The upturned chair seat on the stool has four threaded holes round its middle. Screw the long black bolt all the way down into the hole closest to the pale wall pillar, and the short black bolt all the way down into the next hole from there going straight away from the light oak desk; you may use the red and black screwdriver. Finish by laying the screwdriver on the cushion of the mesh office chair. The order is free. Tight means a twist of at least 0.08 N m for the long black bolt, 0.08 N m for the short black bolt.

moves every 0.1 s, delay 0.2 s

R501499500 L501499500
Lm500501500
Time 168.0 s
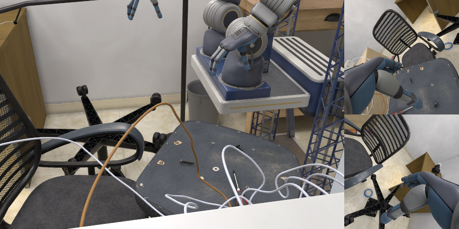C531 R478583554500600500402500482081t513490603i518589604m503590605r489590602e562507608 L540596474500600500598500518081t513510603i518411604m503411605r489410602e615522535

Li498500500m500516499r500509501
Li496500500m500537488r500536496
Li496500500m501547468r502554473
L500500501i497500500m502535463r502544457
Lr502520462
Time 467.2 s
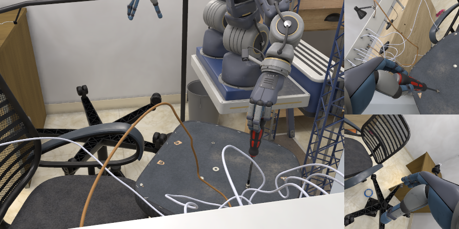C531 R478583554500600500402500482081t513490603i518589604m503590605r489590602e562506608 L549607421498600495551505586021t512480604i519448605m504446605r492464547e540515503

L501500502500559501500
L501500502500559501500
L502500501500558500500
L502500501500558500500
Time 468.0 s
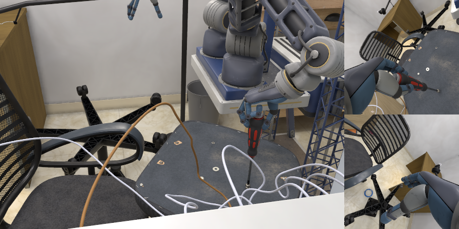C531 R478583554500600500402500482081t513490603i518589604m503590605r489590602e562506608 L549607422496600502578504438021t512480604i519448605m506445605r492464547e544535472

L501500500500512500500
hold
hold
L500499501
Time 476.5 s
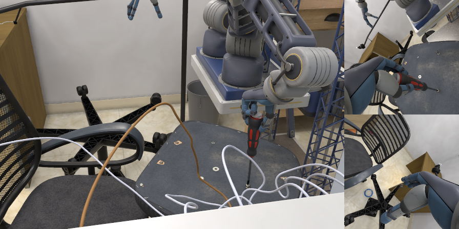C531 R478583554500600500402500482081t513490603i518589604m503590605r489590602e562506608 L549607422497600503567504425021t513480604i520448605m505445605r492464547e544535473

L500498500499442501500
L500498500499442500500
L500498500500442500500
L501498500500443500500
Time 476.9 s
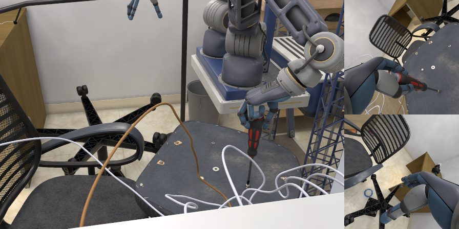C531 R478583554500600500402500482081t513490603i518589604m503590605r489590602e562506608 L549607421495600498600505504021t512480604i520448605m505445605r492464547e543524486

L501499500500443500500
L501499500500446500500
L502500500500466500500
L501500500499492500500
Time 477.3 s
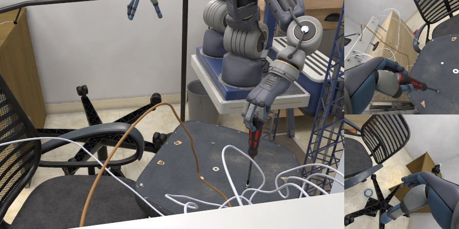C531 R478583554500600500402500482081t513490603i518589604m503590605r489590602e562506608 L549607421497600496562505578021t512480604i520448605m505445605r492464547e540515504

L501500499499523499500
L500500500500547499500
L501500501500557500500
L501500502500559500500
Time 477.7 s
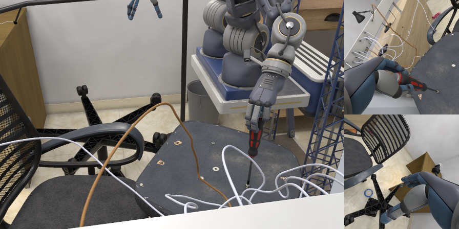C531 R478583554500600500402500482081t513490603i518589604m503590605r489590602e562506608 L549607421498600495565505576021t512480604i520448605m505445605r492464547e541517498

L502500502500559500500
L502500501501558500500
L502500501501558500500
L501500501500558500500
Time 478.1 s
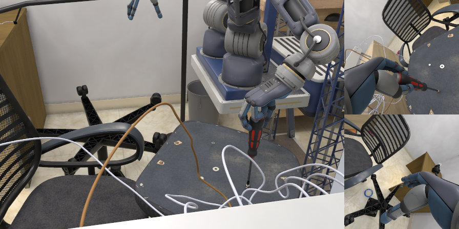C531 R478583554500600500402500482081t513490603i518589604m503590605r489590602e562506608 L549607421496600498600504498021t512480604i520448605m505445605r492464547e544527481

L501500501500558500500
L501500501501554500500
L501500500501533500500
L500500500500511500500
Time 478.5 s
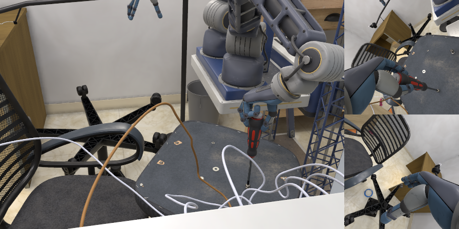C531 R478583554500600500402500482081t513490603i518589604m503590605r489590602e562506608 L549607422497600502563504422021t512480604i520448605m505445605r492464547e543537471

hold
hold
L501498501
L501497501500496500500
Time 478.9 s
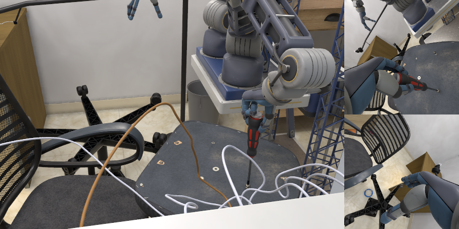C531 R478583554500600500402500482081t513490603i518589604m503590605r489590602e562506608 L549607422497600504547504412021t512480604i520448605m505445605r492464547e542538470

L500498501500476500500
L500498501500454501500
L501498500499444501500
L500498500500442500500
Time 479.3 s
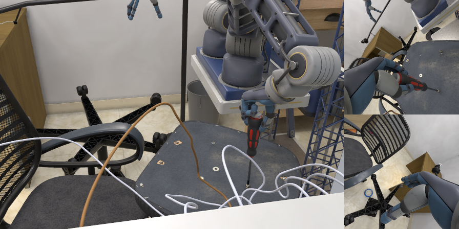C531 R478583554500600500402500482081t513490603i518589604m503590605r489590602e562506608 L549607422496600502575505434021t512480604i520448605m505445605r492464547e544535473

L500498500500442500500
L500498500500442500500
L500499500500443500500
L501499500500443500500
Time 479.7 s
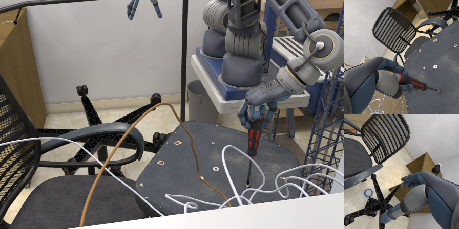C531 R478583554500600500402500482081t513490603i518589604m503590605r489590602e562506608 L548607421496600498599504515021t512480604i520448605m505445605r492464547e543524486

L501499499499442500500
L501499500499446500500
L502499501500467500500
L502500500500492500500
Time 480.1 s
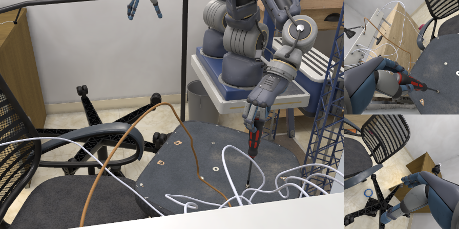C531 R478583554500600500402500482081t513490603i518589604m503590605r489590602e562506608 L549607421498600495554505584021t512480604i520448605m505445605r492464547e540515504

L501500499500523499500
L500500500500547499500
L501500501500557500500
L501500502500559500500
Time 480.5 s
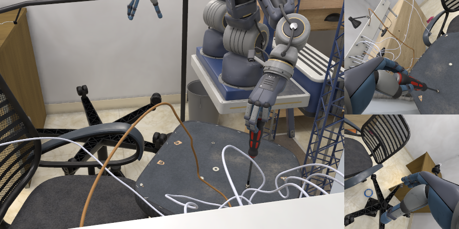C531 R478583554500600500402500482081t513490603i518589604m503590605r489590602e562506608 L549607421498600496573504568021t512480604i520448605m505445605r492464547e541517498

L501500502500559500500
L501500501500558501500
L502500501501557501500
L502500501501558500500
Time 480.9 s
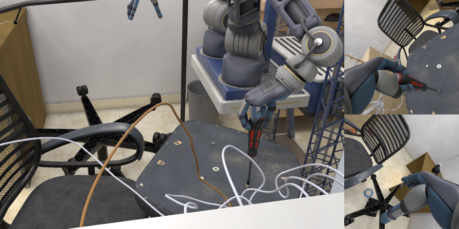C531 R478583554500600500402500482081t513490603i518589604m503590605r489590602e562506608 L549607421496600499599504487021t512480604i520448605m505445605r492464547e544527481

L501500501500558500500
L501500501500554500500t502478494i499504499m499516493
L501499500500533500500
L500498500500508500500
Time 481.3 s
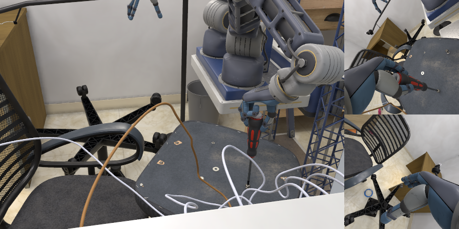C531 R478583554500600500402500482081t513490603i518589604m503590605r489590602e562506608 L549608422497600503556504417021t513480604i520448605m505445605r492464547e543537471

L500498501500478500500
L500498501500454500500
L501498501500443500500
L500498500499441501500t500479493i499505498
